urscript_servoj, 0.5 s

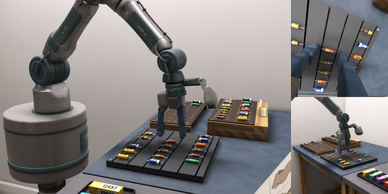R joints 32 36 99 2 37 79, 539 -316 37, 12 -5 -99, 91 -39 13, 61. Torso joints 161. Camera 392 -1283 394, 3 97 -23, 100 -3 -1
servoj([0.5650, 0.6283, 1.7291, 0.0405, 0.6501, 1.3757])
rq_move(83)
set_torso([0.161])

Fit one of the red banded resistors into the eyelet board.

servoj([0.5613, 0.6477, 1.7387, 0.0412, 0.6213, 1.3781])
